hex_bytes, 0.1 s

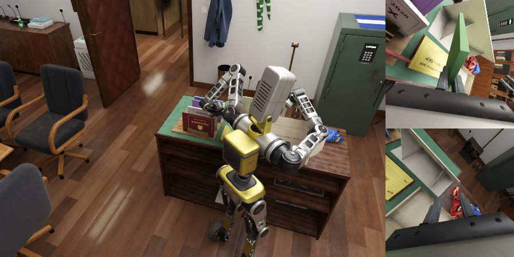R 621 1039 1530, 6 77 64, 73 -47 50, 42. L 188 1128 1554, 65 65 39, 73 -68 -7, 10. Base. Camera 2170, -2 63 78, 100 2 0

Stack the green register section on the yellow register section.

8008008008008008009E579C80785674A8D7795FFF800800800
